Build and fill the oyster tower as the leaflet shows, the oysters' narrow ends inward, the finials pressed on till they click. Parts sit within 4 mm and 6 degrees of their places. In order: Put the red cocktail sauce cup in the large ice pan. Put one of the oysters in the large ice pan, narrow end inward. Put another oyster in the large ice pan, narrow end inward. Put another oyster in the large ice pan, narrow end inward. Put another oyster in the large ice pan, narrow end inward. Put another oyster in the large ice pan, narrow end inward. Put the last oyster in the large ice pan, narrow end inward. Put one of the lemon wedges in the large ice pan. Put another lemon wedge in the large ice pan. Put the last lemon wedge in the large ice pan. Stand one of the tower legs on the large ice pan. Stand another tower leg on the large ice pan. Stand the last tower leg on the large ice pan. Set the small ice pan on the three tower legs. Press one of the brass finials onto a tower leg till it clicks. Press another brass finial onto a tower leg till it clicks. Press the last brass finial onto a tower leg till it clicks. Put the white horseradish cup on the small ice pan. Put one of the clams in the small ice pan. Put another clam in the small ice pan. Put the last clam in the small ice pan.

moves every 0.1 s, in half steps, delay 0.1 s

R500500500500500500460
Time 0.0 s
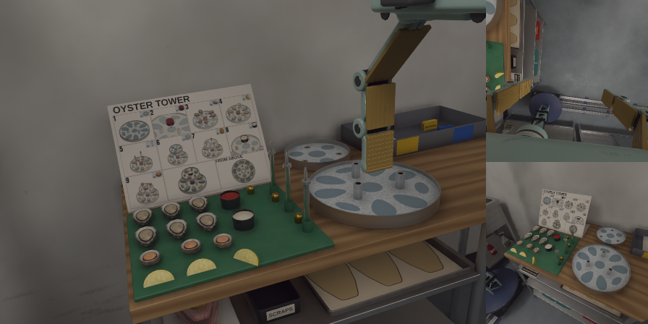C522 R547542325500600500531500405176e464373329

R496500508500500500460
R492500520500500500460
R482500545
R470502572500500500460
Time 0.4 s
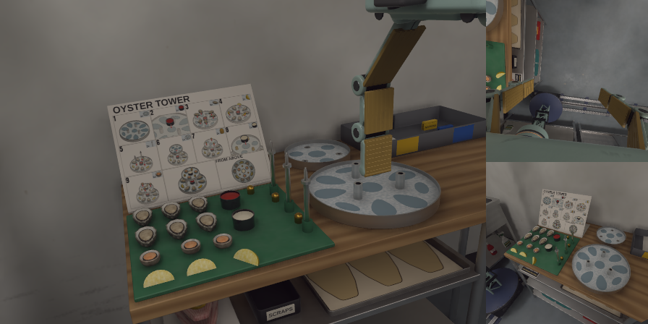C522 R545542328500600500531500405158e463373330

R460502599500500500460
R456500615500500500460
R451502621503500501460
R450502623503500501461
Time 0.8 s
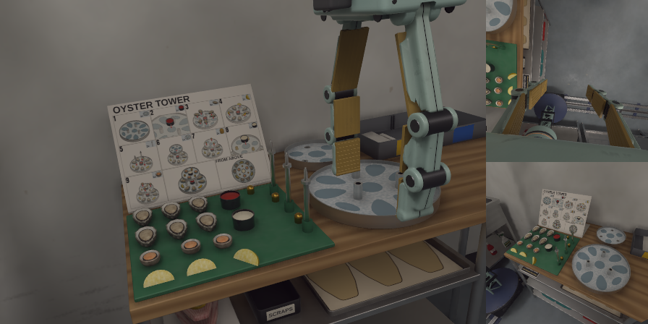C522 R537542348501600498531498405100e458371339

R450502623
R449502626
R450502623
R450502623
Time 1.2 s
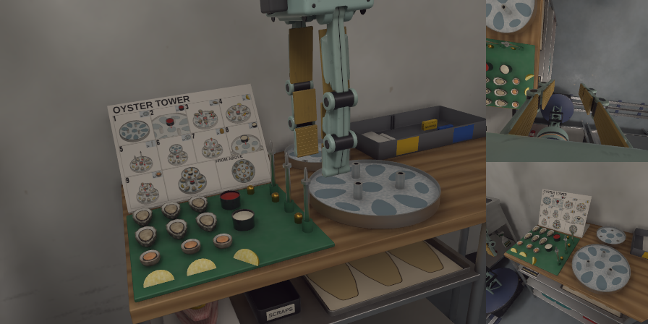C522 R526543374501600498531497405069e452369352

R449502626
R449502626
R450502623
R450502623
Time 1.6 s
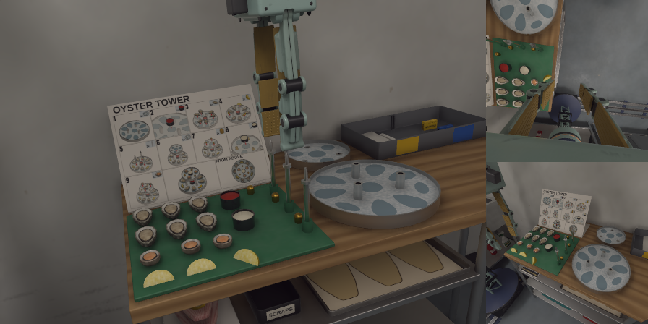C522 R516543399501600497531497405069e447369364

R450504623
R451504625
R451502625
R451502625
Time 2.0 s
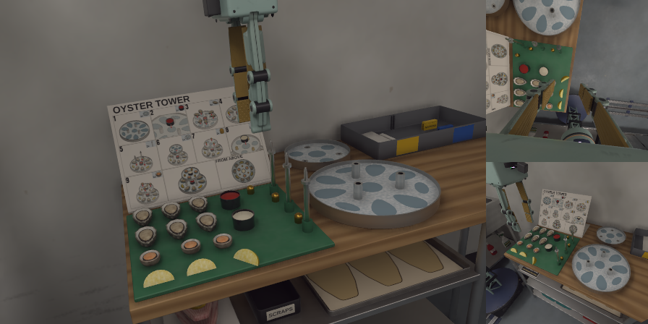C522 R505543424501600498531497405069e443370377

R451502625
R451504625
R450502623
R452502623
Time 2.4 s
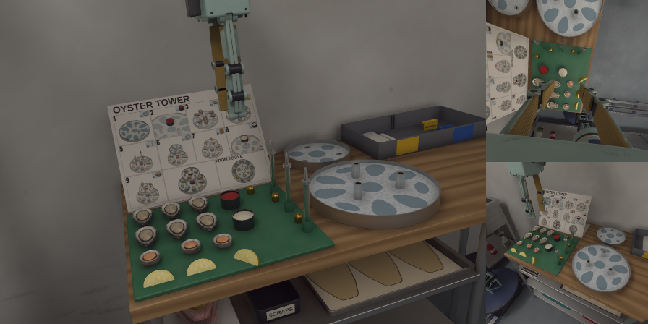C522 R495544449501600498531497405069e439373390

R457502613
R462504598
R470502576
R479502556
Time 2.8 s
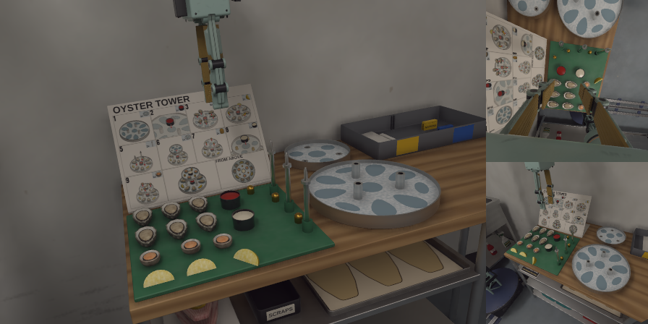C522 R486544471501600498531498405069e435377403

R489500534
R495500517
R498500507
hold
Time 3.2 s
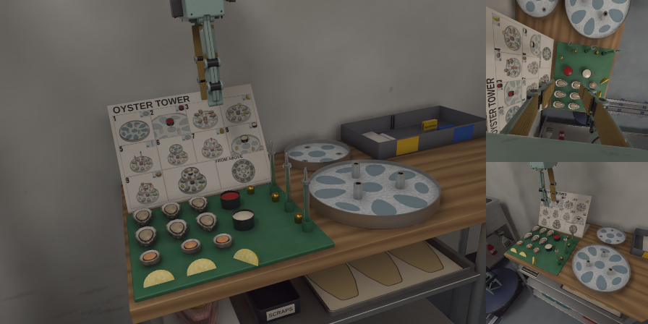C522 R483544477500600499531499405069e434379407

hold
R500502500
R503514501
R503530501
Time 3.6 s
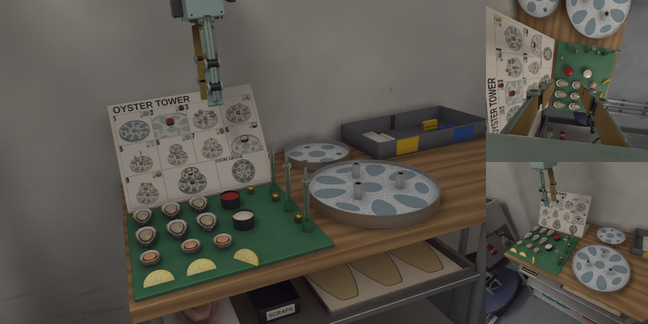C522 R483545478500600500531500405069e434379407

R506562500
R508588499
R510614499
R510626499
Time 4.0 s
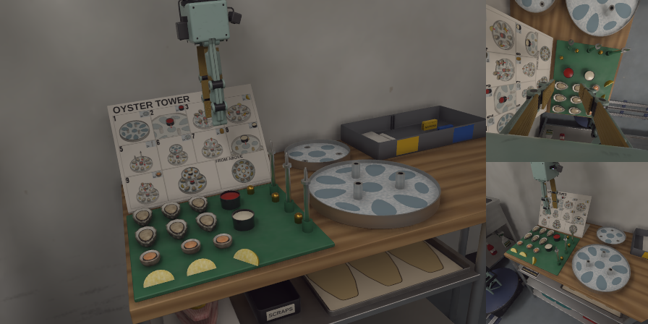C522 R484559478500600499531500405069e439384413

R510630499
R512626498
R510612499
R508592497
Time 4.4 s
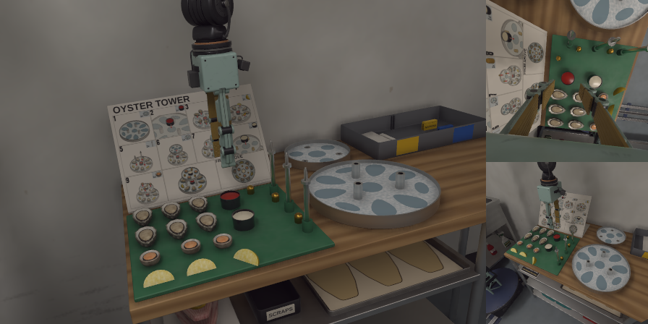C522 R487588477499600499531499405069e452402428

R504568499
R502546499
R500526500
R500510500
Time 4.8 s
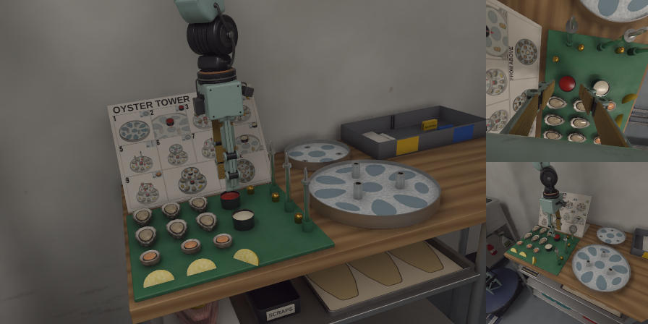C522 R488598477500600499531500405069e455409433

R500502500
hold
hold
R500512500
R500524500
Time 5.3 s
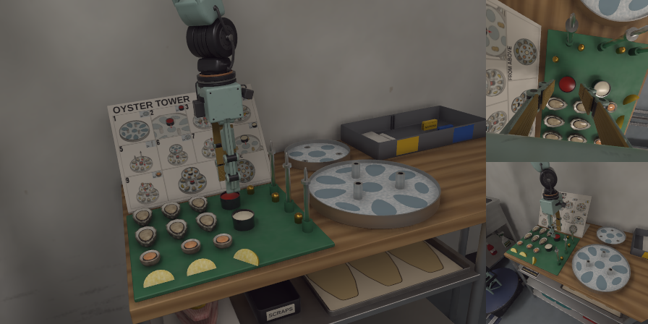C522 R487599477500600500531500405069e456410433

R500540500
R502546499
R502542499
R500530500
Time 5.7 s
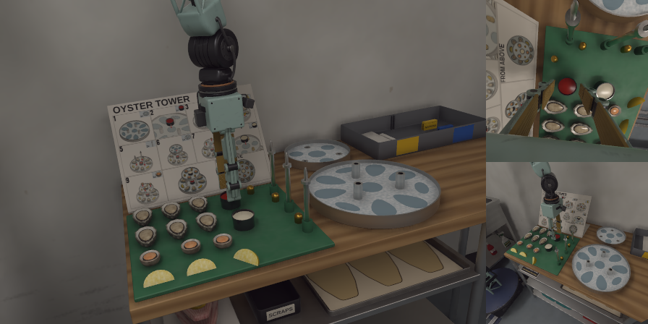C522 R488606477500600500531500405069e458415437

R497512499
R500506500
hold
hold
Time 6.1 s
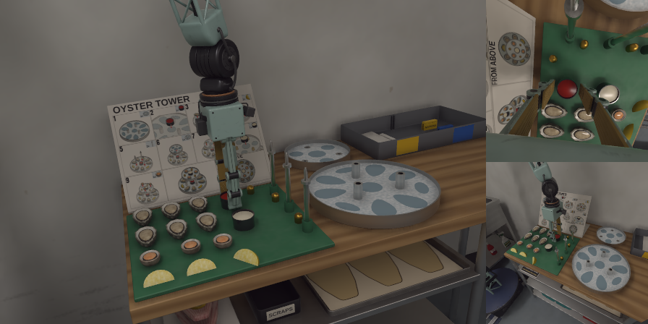C522 R488610477500600500531500405069e460418439

hold
R500500500500500500482
hold
hold
hold
